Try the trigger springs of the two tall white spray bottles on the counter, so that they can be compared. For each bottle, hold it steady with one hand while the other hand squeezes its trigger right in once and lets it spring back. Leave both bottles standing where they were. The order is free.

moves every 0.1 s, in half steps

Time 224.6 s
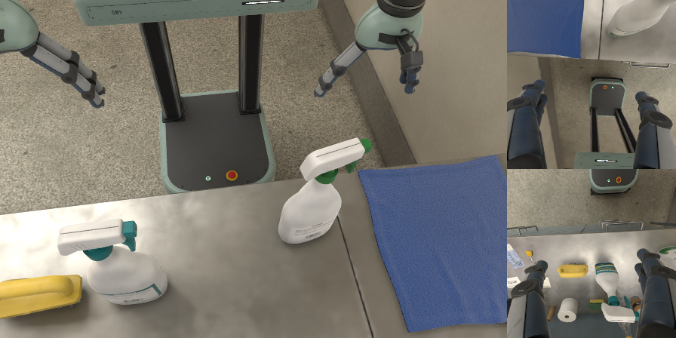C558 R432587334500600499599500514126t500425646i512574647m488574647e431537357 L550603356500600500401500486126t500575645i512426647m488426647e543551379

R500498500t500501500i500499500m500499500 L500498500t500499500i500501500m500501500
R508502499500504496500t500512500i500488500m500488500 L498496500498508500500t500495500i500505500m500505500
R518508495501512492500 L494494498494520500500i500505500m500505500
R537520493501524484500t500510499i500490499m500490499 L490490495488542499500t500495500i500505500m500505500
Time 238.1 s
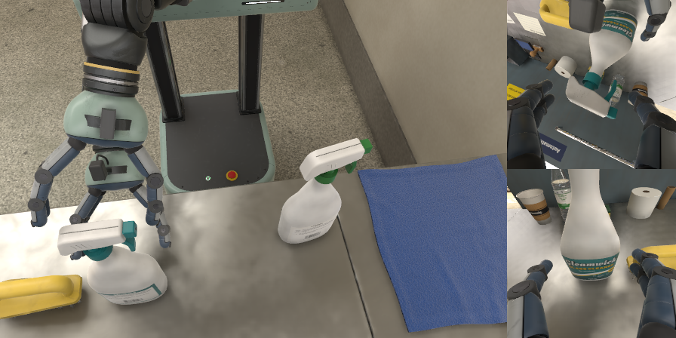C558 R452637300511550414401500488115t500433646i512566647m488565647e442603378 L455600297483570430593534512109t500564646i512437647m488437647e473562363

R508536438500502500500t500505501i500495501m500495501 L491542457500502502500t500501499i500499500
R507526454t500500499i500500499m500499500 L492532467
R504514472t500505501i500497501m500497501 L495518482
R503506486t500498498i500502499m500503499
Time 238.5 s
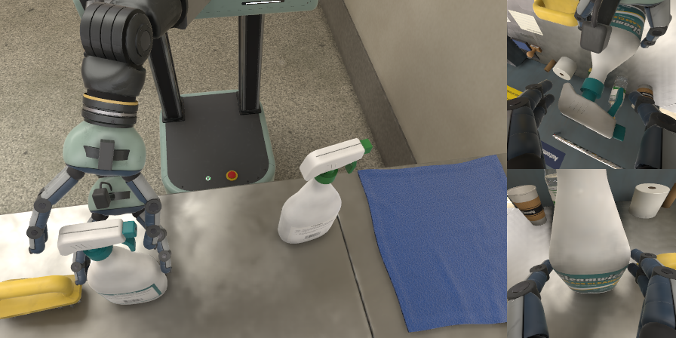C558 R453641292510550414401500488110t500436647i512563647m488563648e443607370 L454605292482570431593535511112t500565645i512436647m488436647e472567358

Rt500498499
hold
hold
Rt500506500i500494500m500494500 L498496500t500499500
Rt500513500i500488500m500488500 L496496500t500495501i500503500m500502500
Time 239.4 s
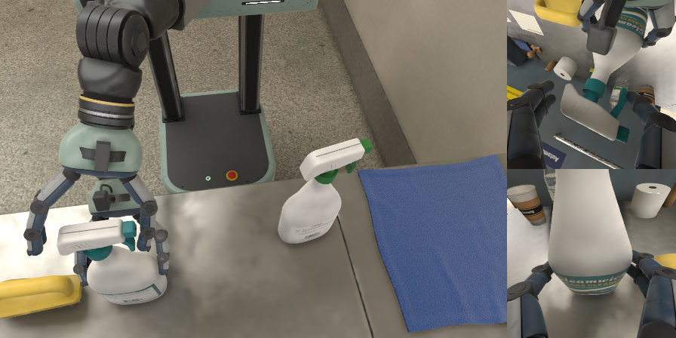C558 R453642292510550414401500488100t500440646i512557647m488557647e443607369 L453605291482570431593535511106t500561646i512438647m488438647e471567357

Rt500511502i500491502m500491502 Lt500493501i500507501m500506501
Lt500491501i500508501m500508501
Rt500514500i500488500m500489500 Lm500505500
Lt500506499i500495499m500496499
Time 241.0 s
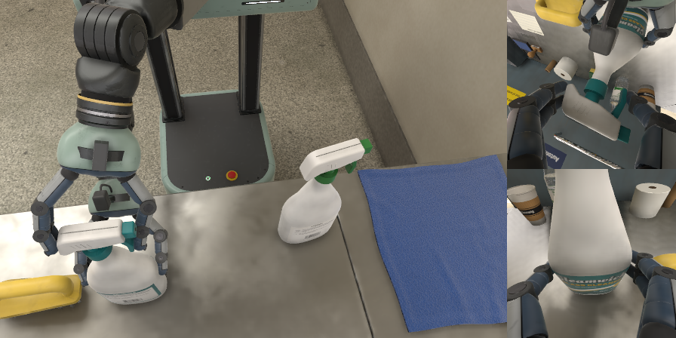C558 R453642292510550414401500488097t500441646i512555646m488556646e443607369 L453605291482570431593535511081t500556646i512458647m488457647e471567357

Lt500471498i500519497m500521497
Lt500471496i500525495m500527495
Lt500473496i500525496m500527496
hold
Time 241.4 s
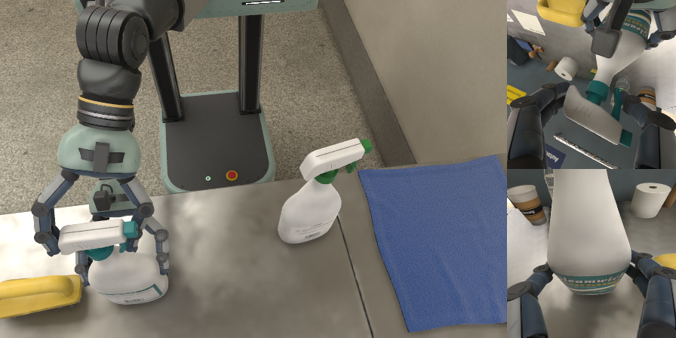C558 R453642292510550414401500488097t500441646i512555646m488555646e443607369 L452605291481569431593536511070t500548646i512462646m488460646e471567357

Lt500473496
Ri500491501m500491501
hold
Lt500479497i500517497m500519497
Lt500493500i500506500m500507500
Lt500501500i500499500m500499500
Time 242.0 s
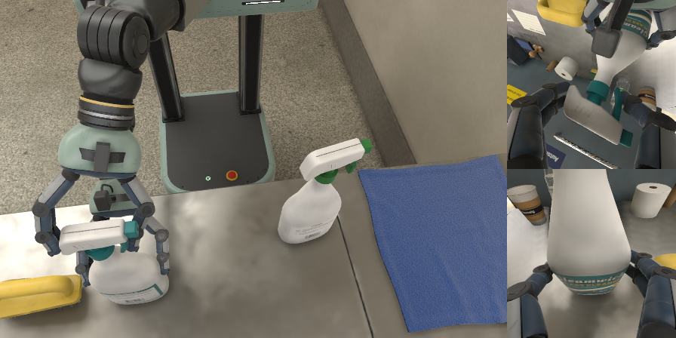C558 R453642292510550414401500488097t500440645i512554647m488555647e443607369 L452605291481569430593536511074t500551646i512461647m488459646e472567357

Lt500503500i500497500m500497500
Lt500501501i500497500m500497500
Lt500510500i500481499m500482499
Lt500512500i500476499m500478499
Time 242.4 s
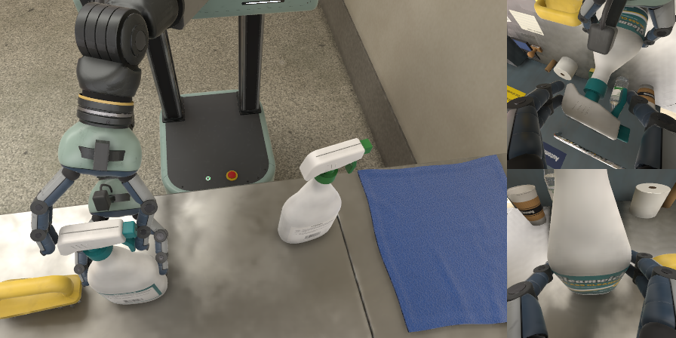C558 R453642292510550414401500488097t500441646i512555647m488555647e443607369 L453605291482570431593534511097t500561646i512448647m488447647e471566357

Lt500513499i500481499m500483499
Lt500505500i500494500m500494500
Lt500497500i500501500m500501500
Lt500494500
hold
Lt500498500
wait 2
Rt500508501i500495500m500495500 L502494506t500511500i500492500m500493501
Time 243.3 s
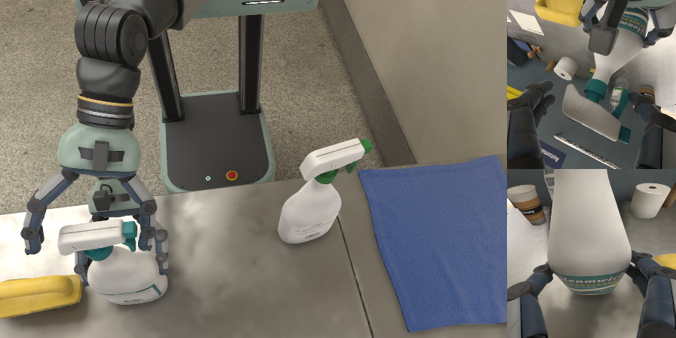C558 R453642292510550414401500488097t500441646i512555647m488555647e443607369 L453605291482570431593535511109t500564645i512437647m488438646e471567357

Rt500499500i500500501m500500501 L503488512i500492500
Rt500498500i500502500m500502500 L504480522i500491500m500492501
Rt500496500i500504500m500504500 L506476530i500495500m500494500
Rt500491500i500510500m500510500 L505472536
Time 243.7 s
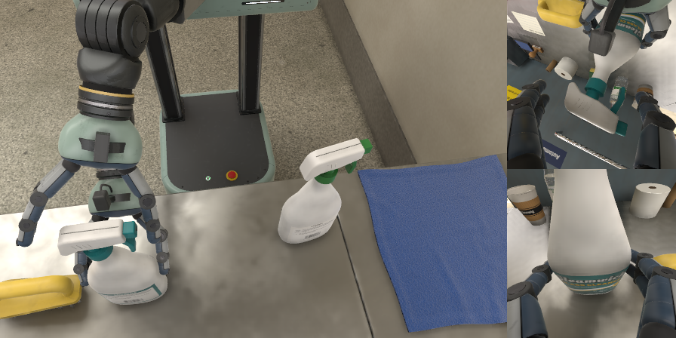C558 R453641292510550414401500488102t500438645i512557647m488557647e443607369 L453603294482570431593535511126t500575645i512427646m488427647e472565360

R500496504t500486500i500516500m500516500 L505470540
R499484520t500490500 L507466549
R495470540t500495500i500508500m500508500 L508460559
R491448566m500502500 L509456569
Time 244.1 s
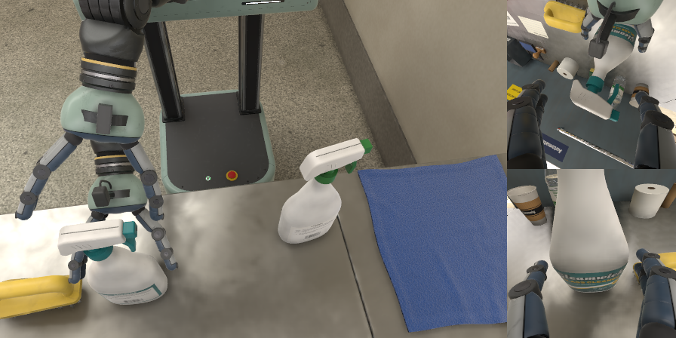C558 R452640294510550414401500488126t500425646i512573647m488574647e443606371 L454598301482570431593535511126t500575645i512426646m488426647e473561366

R490430584 L509450575
R490418591 L509452577
R492414586i500499500 L509454575
R495426568 L507462565
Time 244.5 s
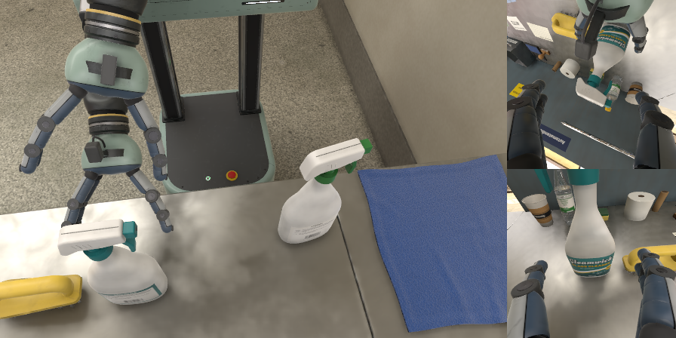C558 R451629307510550414401500488126t500425646i512574647m488574647e441597384 L455591312482570430593535511126t500575645i512426646m488426647e474556377

R499442546 L504470550
R500462526 L502482530
hold
hold
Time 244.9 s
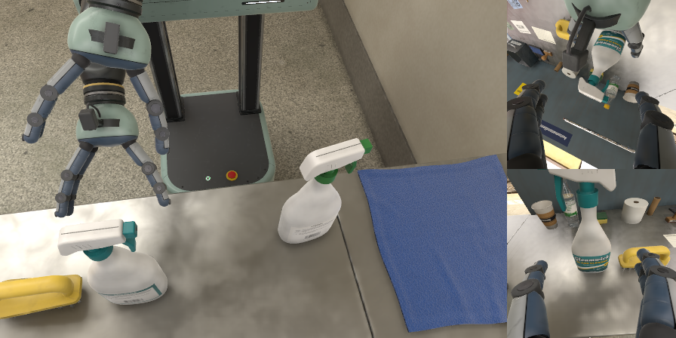C558 R450622313510550414401500488126t500425646i512574647m488574647e441591390 L456587318482570430593535511126t500575645i512426646m488426647e475553383

L502498502
hold
hold
hold
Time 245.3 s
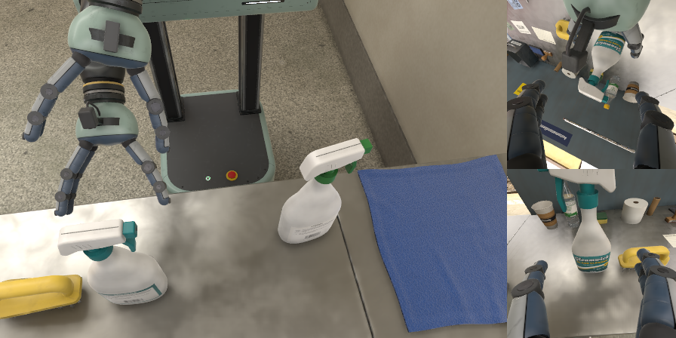C558 R450621313510550414401500488126t500425646i512574647m488574647e441591390 L456587319482570431593535511126t500575645i512426646m488426647e475553383

hold
hold
hold
hold
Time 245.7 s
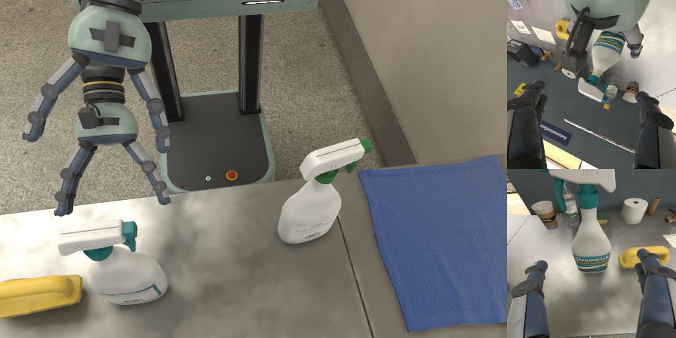C558 R450621313510550414401500488126t500425646i512574647m488574647e441591390 L456587319482570431593535511126t500575645i512426646m488426647e475553383

done
